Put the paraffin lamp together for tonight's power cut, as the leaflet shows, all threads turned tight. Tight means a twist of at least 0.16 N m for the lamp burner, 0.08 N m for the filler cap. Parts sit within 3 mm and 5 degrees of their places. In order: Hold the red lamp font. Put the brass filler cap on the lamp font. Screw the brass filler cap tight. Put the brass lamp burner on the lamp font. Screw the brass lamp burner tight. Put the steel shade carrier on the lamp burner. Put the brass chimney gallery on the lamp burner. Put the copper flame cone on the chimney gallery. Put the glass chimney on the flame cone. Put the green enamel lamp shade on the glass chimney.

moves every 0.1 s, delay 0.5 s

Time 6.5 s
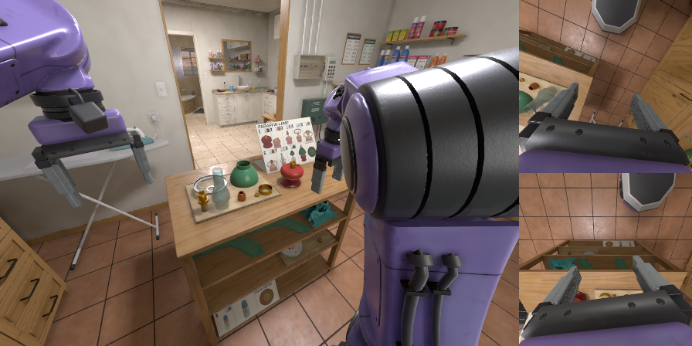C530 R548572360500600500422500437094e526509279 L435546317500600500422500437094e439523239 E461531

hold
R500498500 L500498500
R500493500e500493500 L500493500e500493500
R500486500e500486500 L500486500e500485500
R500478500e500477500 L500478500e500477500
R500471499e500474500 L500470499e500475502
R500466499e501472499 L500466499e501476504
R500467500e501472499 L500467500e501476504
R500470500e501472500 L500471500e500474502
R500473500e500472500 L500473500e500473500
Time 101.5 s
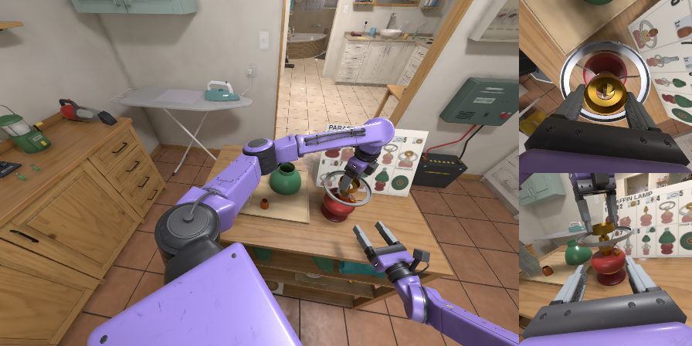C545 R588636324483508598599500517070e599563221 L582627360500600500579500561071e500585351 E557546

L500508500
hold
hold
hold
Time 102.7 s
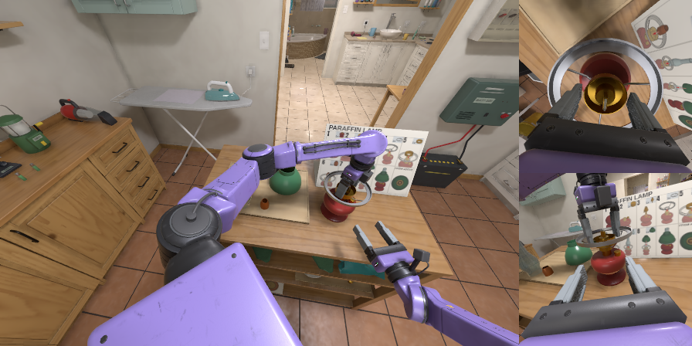C545 R588636324483508598599500517070e599563221 L582635360500600500579500561082e499589350 E557546

L482458501500501500500e486482509
L462470502500502500500e465488515
L443486504500503501475e447494518
L431496505500503501500e434498517
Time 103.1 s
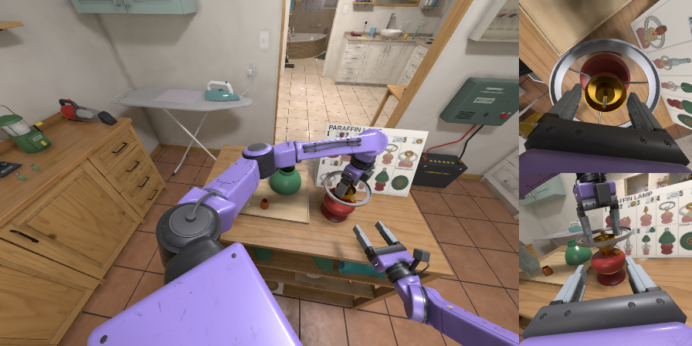C545 R588636324483508598599500517070e599563221 L582631360500600500579500561082e499587351 E557546

L427503505499503501500e429499512
L428508504499503501500e427500506
L430515503499503501500
L432522504499503501500
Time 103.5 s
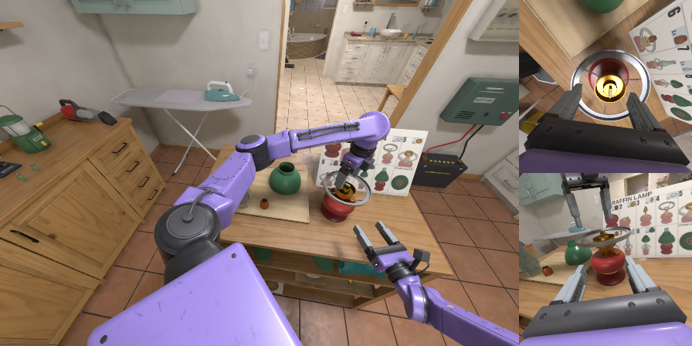C545 R588636325483508598599500517070e598563221 L572620361501600501580499560080e490583355 E557546

L434529504499503501500
L437535504499503501500
L439540504500504501500
L442543503
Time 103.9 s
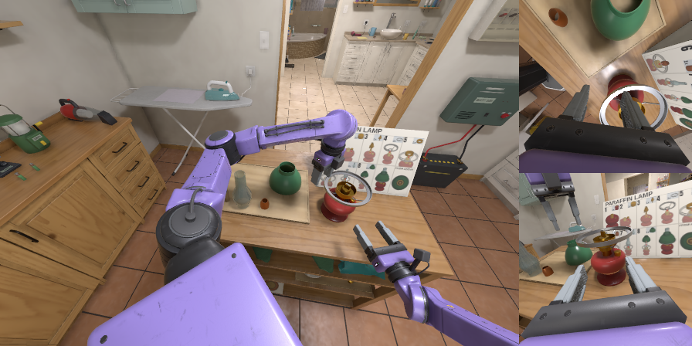C545 R588636324483508598599500517070e599563221 L549622362501600500582499557057e466582358 E557546

L444544503500503501500
L447543503500503500500
L453537503500503500500
L463529502
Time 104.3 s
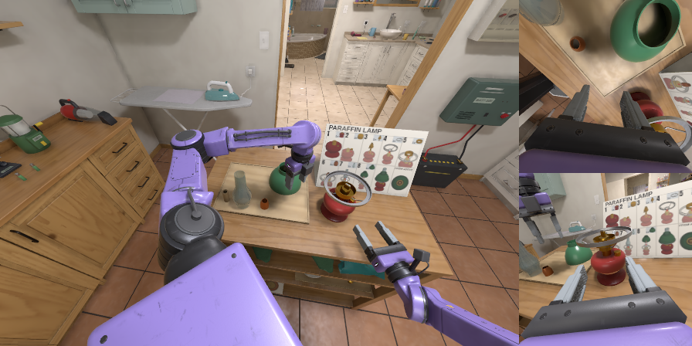C545 R588636324483508598599500517070e599563221 L528632364500600500584500554057e445579354 E557546

L475519501
hold
hold
hold
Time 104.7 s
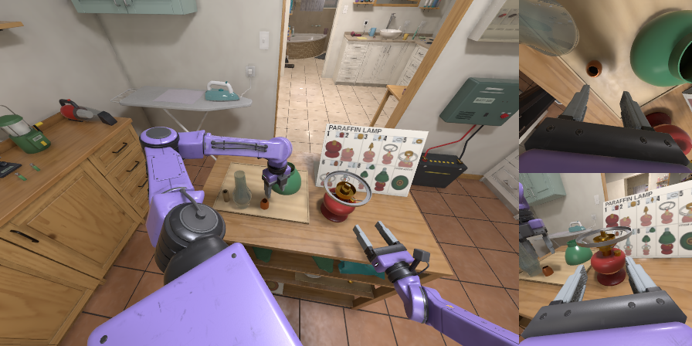C545 R588636324483508598599500517070e599564221 L510647365500600500586500551057e431572347 E557546

L500500500
hold
L500501500
L501508499
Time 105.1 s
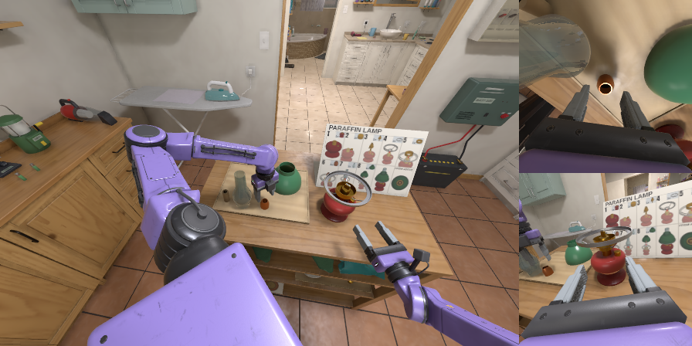C545 R588636324483508598599500517070e599564221 L504651365500600500586500550057e427570344 E557546

L502515499
L502523499
L501526499
L501524499500501500500
L500519499
L500511499
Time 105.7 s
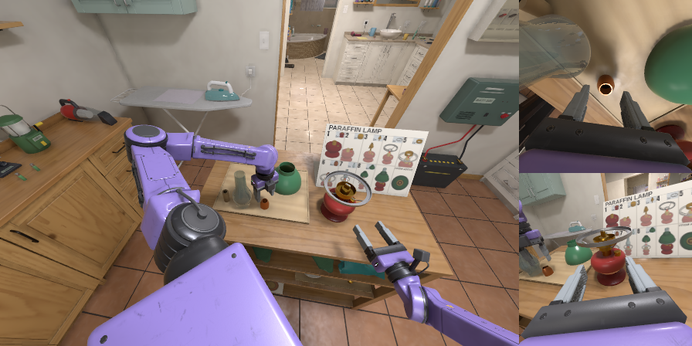C545 R588636324483508598599500517070e599563221 L504653365500600500586500550057e428571345 E557546

hold
L500502500
hold
L500500500500500500460
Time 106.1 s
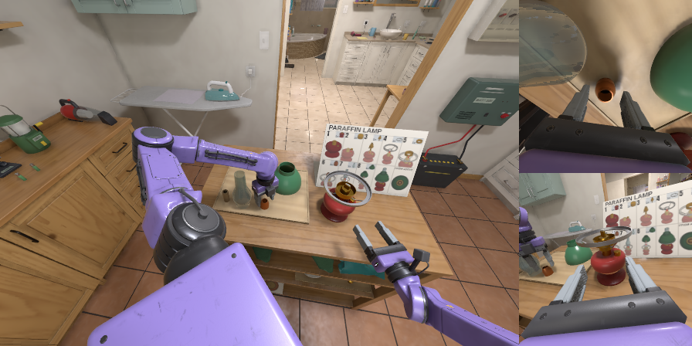C545 R588636324483508598599500517070e599563221 L505661365500600500587500550057e430573347 E557546

L500500500500500500460
L500499500500500500460
L500499500500500500490
L500498500500500500490
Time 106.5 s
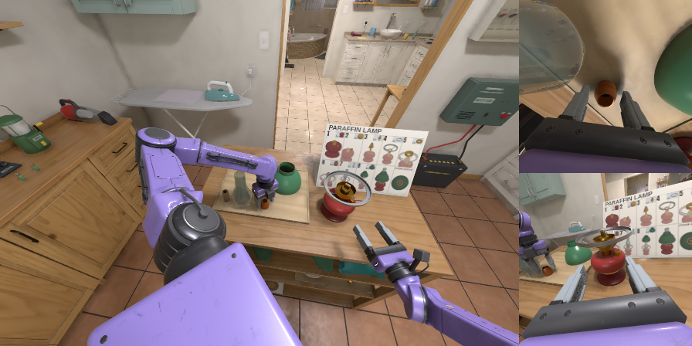C545 R588636324483508598599500517070e599563221 L505663365500600500587500550057e430573347 E557546

L500492500500500500490
L500485500
L500479499
L500479499
